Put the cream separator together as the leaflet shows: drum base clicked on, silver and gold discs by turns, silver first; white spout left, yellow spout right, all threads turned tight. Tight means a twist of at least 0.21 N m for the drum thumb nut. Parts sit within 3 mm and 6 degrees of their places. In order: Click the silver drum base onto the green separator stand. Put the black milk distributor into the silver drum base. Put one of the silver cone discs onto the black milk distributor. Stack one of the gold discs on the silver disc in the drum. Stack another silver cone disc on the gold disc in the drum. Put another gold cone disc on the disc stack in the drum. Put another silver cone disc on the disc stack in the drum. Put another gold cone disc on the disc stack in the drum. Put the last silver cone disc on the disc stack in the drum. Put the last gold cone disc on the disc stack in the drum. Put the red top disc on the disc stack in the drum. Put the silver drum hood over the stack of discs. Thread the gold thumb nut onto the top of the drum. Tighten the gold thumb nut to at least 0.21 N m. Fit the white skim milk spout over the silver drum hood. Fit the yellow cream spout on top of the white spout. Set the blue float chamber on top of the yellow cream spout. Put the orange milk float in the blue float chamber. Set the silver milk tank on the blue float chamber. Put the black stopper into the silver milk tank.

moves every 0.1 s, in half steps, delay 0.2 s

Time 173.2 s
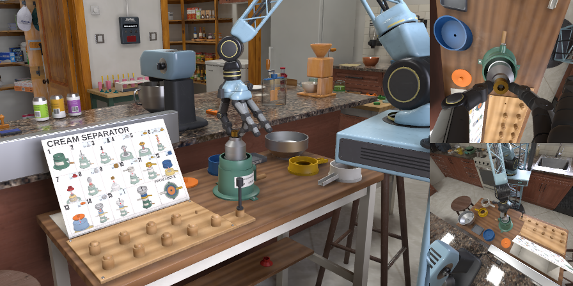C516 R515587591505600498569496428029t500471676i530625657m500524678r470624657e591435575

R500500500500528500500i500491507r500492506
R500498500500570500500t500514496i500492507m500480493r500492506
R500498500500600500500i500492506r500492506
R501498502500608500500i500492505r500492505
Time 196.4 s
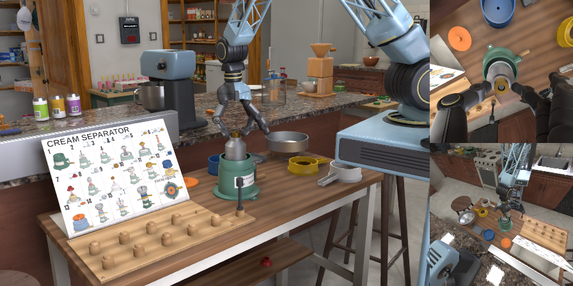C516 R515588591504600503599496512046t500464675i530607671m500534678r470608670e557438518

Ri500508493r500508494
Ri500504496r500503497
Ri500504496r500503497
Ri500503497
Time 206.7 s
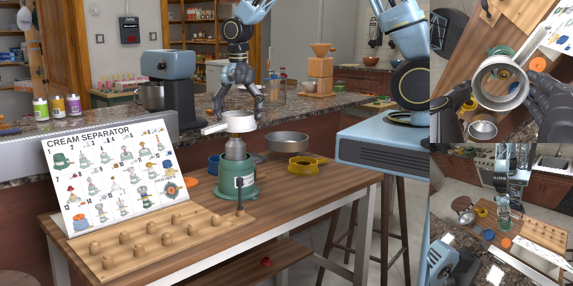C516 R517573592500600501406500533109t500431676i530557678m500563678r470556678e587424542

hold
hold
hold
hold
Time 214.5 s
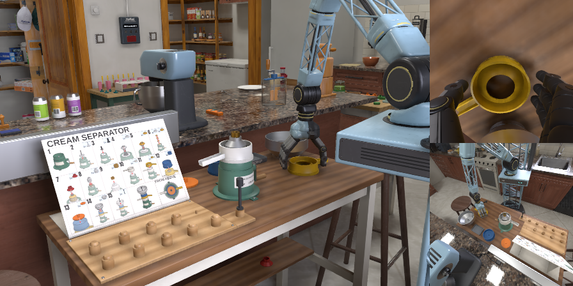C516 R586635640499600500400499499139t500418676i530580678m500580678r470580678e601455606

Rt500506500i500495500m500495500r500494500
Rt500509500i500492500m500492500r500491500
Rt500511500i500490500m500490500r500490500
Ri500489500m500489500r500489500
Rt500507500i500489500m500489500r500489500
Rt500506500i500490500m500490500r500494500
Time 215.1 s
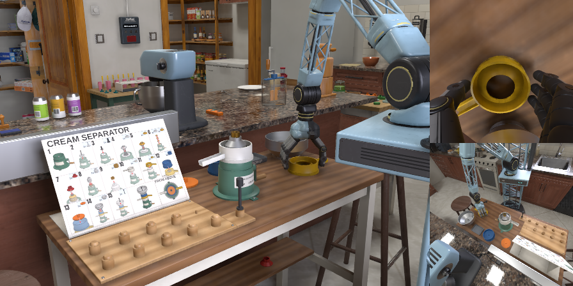C516 R586635640498600500400498499126t500424676i530574678m500574678r470573678e601455606

Rt500493500i500495500m500501500r500494500
Rt500499500i500499500m500498500r500498500
Rt500509502i500497501m500494501r500494501
Rt500522501i500490500m500486500r500489500
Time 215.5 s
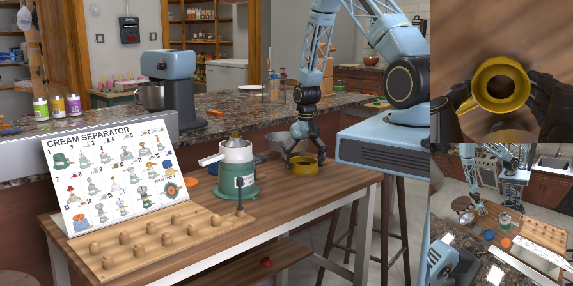C516 R586635640499600500400499499113t500429676i530560678m500566678r470561678e601455606

Rt500524501i500488500m500485500r500487500
R500498500t500523500i500489500m500483500r500487500
R500480500t500523500i500490500r500487500
R494458496
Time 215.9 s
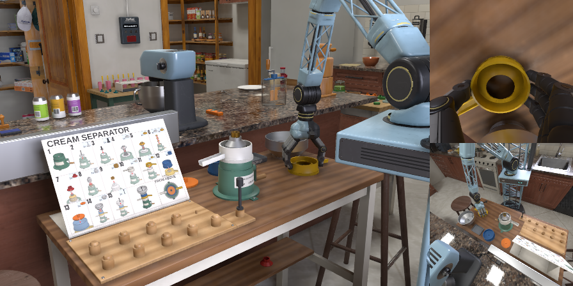C516 R586635640499600500400499499110t500431676i530557678m500564678r470558678e601455606

R472440482
R449434465e467450433
R435432455e459450423
R430430453e465452421
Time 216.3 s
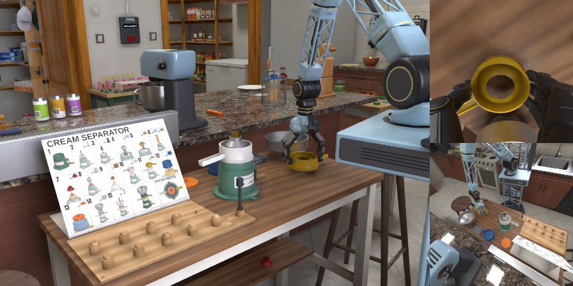C516 R584627639498600500400498499110t500431676i530557678m500564678r470557678e602450601

R431430455e474454422
R432430452500502500500e481456424
R431430450
R430430453
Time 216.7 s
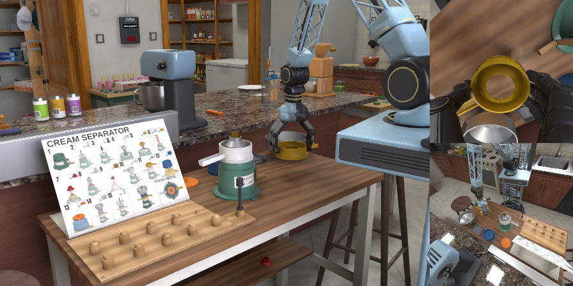C516 R570613629498600500400498499110t500431676i530557678m500564678r470557678e595439584

R431430455
R431430455497502499500
R432430452
R432432452
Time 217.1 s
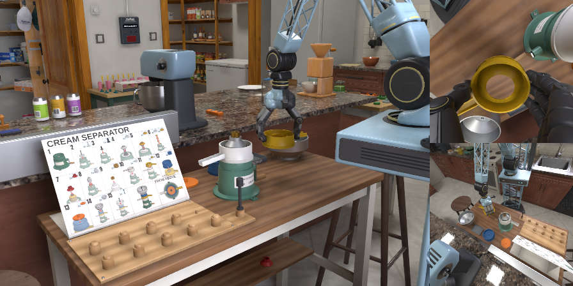C516 R557600620498600501400498500110t500431676i530557678m500564678r470557678e592431568

R430432453
R427436452
R423448447
R418464444498502501500
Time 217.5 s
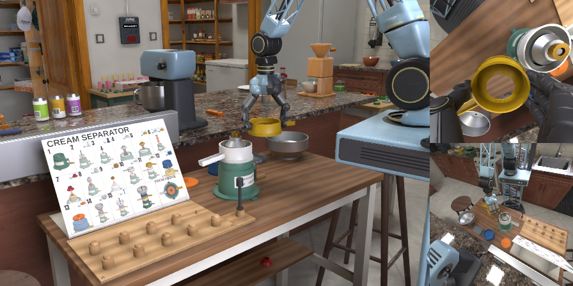C516 R541583609499600500400499501110t500431676i530557678m500564678r470557678e593425555

R416480443
R419494446
R443508459
R467514478
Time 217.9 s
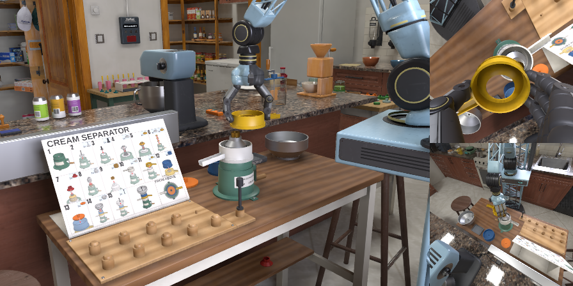C516 R526575599499600500400499502110t500431676i530557678m500564678r470557678e590424548

R487512492
hold
hold
hold
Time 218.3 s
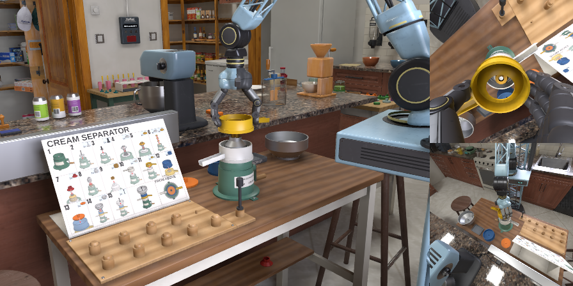C516 R515577592499600500400499502110t500431676i530557678m500564678r470557678e585426548

hold
hold
hold
R500514500503500501500
R500530500
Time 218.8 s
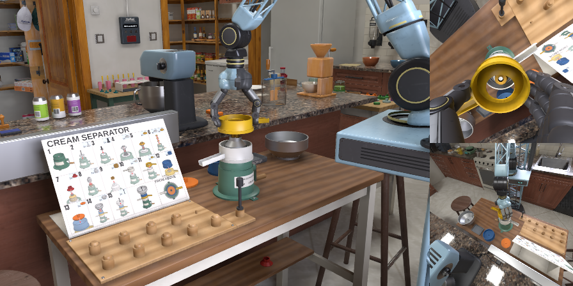C516 R515577592499600500400499502110t500431676i530557678m500564678r470557678e585426548

R500544500
R500548500
R500542500
R500532500
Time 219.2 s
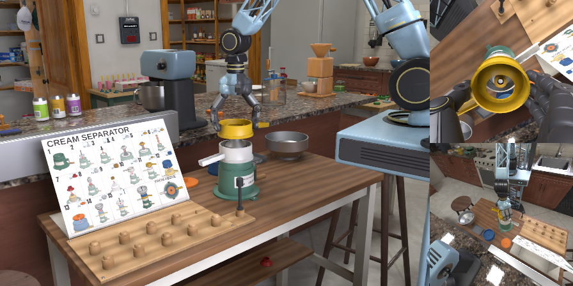C516 R515581592498600501400498502110t500431676i530557678m500564678r470557678e582428549

R502524499
R502520499
R500512500
hold
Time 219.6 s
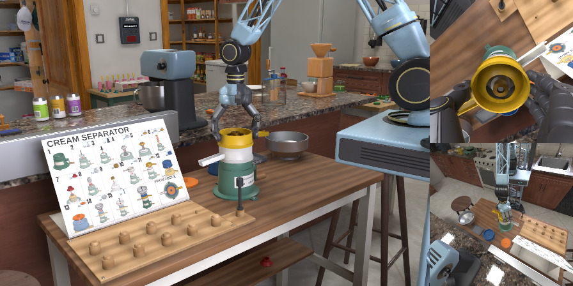C516 R515590592498600501400498502110t500431676i530557678m500564678r470557678e578431552

hold
R500502500t500512501i500495500m500492501r500494500
Rt500501500i500500501m500500501r500500501
Rt500499500i500501500m500501500r500501500
Ri500501500
Rt500500501i500501500m500501500r500501500
Rt500499500i500501500m500501500r500501500
Rt500496500i500505500m500505500r500505500
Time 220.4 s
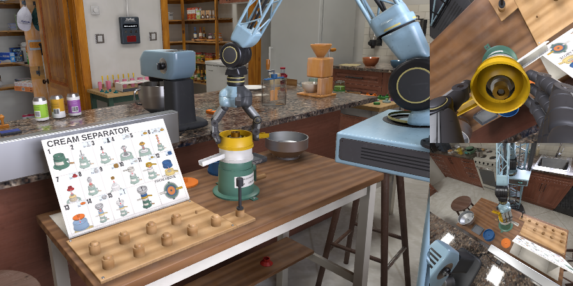C516 R515592592498600501400498502114t500428676i530558679m500566678r470559678e577431553

Rt500494500i500511500m500507500r500511500
R500500500t500493500i500514500m500510500r500514500
Rt500493500i500514500m500511500r500514500
Rt500493500i500511499m500510500r500511500
Rt500496500i500507499m500505500
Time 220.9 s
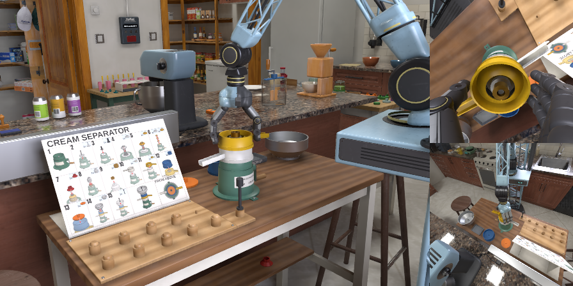C516 R515592592498600501400498502129t500422676i530570679m500574678r470571679e577432553

Rt500499500m500501500
Rm500498500
hold
hold
hold
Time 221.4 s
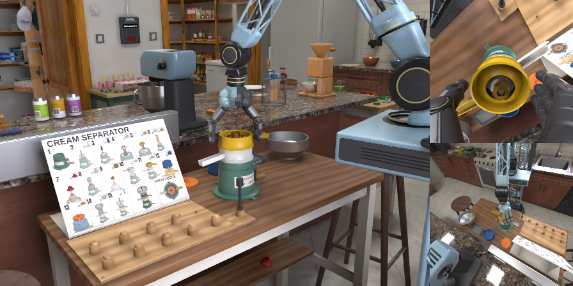C516 R515592592498600501400498502140t500418676i530579678m500581678r470580678e577432553

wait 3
R500488500
R500466500
R497454516
R492456548
R485476578500498500500
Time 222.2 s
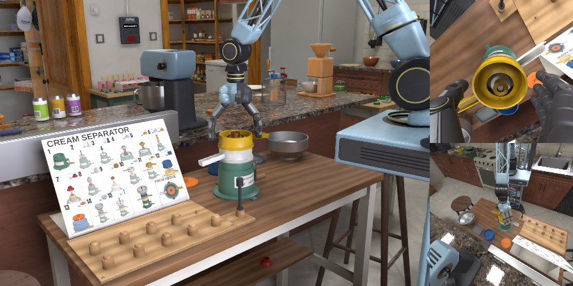C516 R515589592498600501400498502138t500418676i530579678m500580678r470580678e579430552

R482504596500496500500
R482532598500494500500e462544560
R482556592
R484570585500496500500
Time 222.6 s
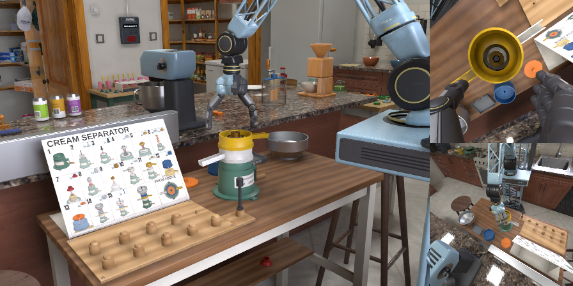C516 R512585608498600501400498500138t500418676i530579678m500580678r470580678e579432557

R486574584500496500500
R483576583
R483576583503496501500
R484574578
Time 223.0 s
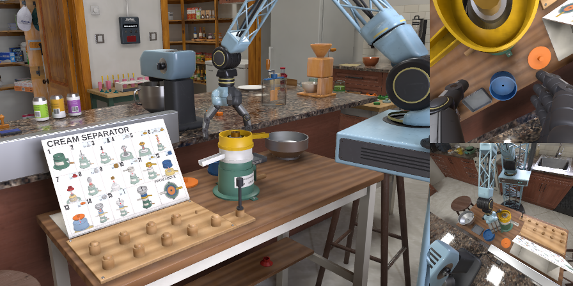C516 R508599627499600499400499497138t500418676i530579678m500580678r470580678e570444572

R487572575501496502500
R489566559
R493556532
R497536510
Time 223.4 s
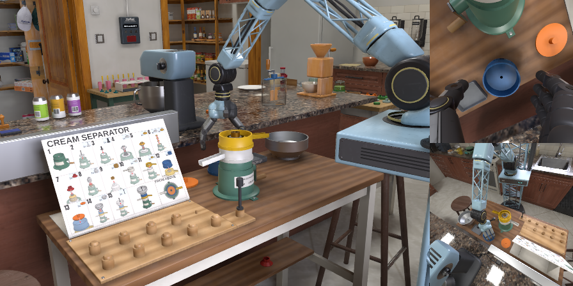C516 R505613641499600499400499495138t500418676i530579678m500580678r470580678e563459586

R498514501
hold
R500500500
hold
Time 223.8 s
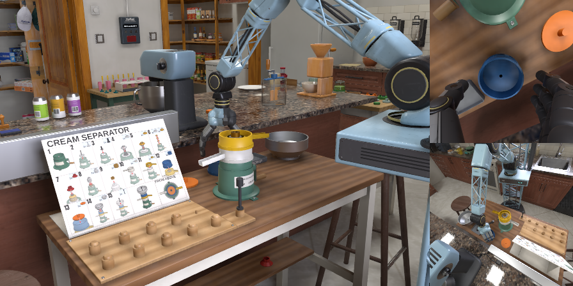C516 R504621646499600499400499494138t500418676i530579678m500580678r470580678e561466591

hold
R500514500
R500530500
R500542500
R500542500
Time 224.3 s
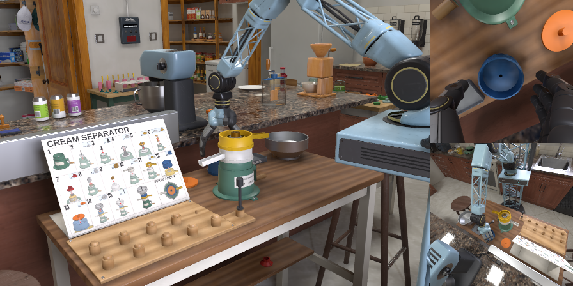C516 R504622646499600500400499494138t500418676i530579678m500580678r470580678e561467591

R499536498
R500528500
R500516500
hold
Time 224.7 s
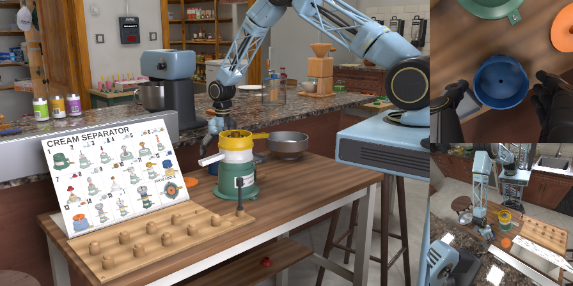C516 R504630646499600500400499494138t500418676i530579678m500580678r470580678e558472594

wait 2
Rt500502500i500498500m500499500r500499500
Rt500505500i500495500m500495500r500496500
Rt500509500i500491500m500492500r500492500
Rt500511500i500490500m500490500r500490500
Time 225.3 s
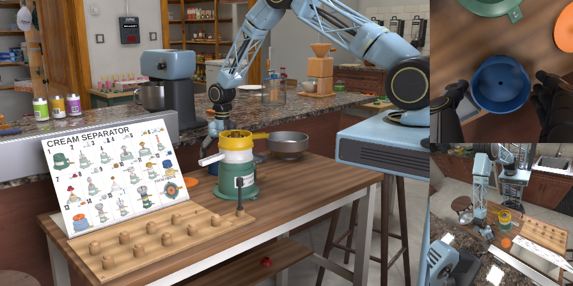C516 R504632646499600500400499494137t500419676i530578678m500579678r470579678e558473594

Ri500489500m500489500r500489500
Rt500506500i500489500m500489500r500489500
Rt500505500i500495500m500490500r500489500
Rt500493500i500495500m500501500r500496500
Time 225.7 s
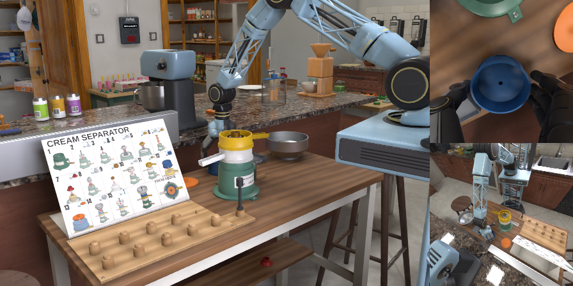C516 R504632646499600500400499494115t500429676i530566678m500567678r470567678e558473594

Ri500496500r500496500
R502500499t500506501m500496500r500499500
Rt500519501i500491500m500489500r500493500
Rt500527500i500488500m500485500r500489500
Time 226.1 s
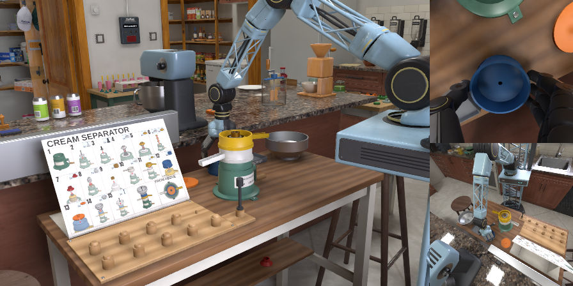C516 R504632646499600500400499494118t500425676i530560678m500566678r470560678e558473594

Rt500522500m500486501
Rt500523500i500487500m500483500r500489500
R500496500
R500478500
R499454498
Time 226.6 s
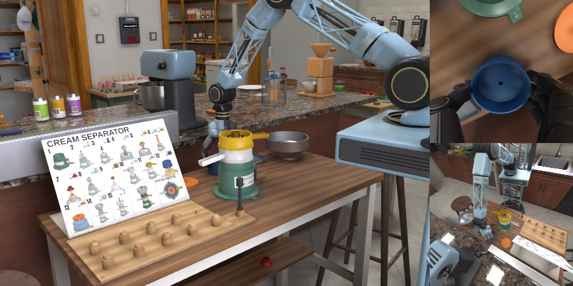C516 R504632646499600500400499494110t500431676i530558678m500564678r470558678e558473594

R501428496
R502410493
R504400482
R507398466e527428446
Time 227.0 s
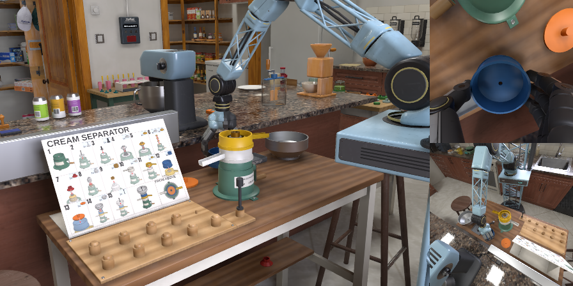C516 R504624645498600500400498494110t500431676i530557678m500564678r470557678e560468592

R510402456500502500500
R509402454
R511404454499502498500
R510404452499502498500
